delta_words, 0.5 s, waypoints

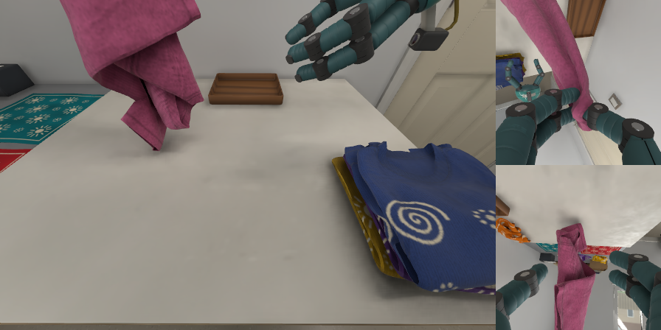R 63 49 249, -81 57 12, -6 12 -99, 66, tips 0 -42 145, 12 41 146, -12 41 146. L -153 -257 270, 55 68 48, -15 -49 86, 0, tips 0 6 143, 12 -7 146, -12 -7 145. Base. Head 0 45. Camera 1048, 0 71 71, 100 0 0

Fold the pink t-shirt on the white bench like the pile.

R right 15 up 12 near 8 tipaway 1 cw 1 close 2t500501500i500500500m500500500 L right 6 up 40 away 1 tipaway 4 tipright 5t500489494i500510496m500508496 B500500500
